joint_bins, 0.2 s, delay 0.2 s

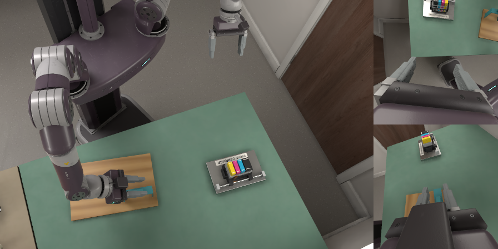R joints 35 35 26 99 -104 -57 23, 470 -249 129, 46 68 -58, 83 -56 0, 37. L joints 30 0 -1 135 37 42 89, 357 255 281, 35 -26 -90, -58 -82 1, 94. Torso joints 752. Base. Camera 690 -420 1234, -22 36 -91, 71 69 10

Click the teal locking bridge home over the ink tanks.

129 128 129 129 131 128 126 99 128 128 128 128 128 128 128 255 128 128 128 128
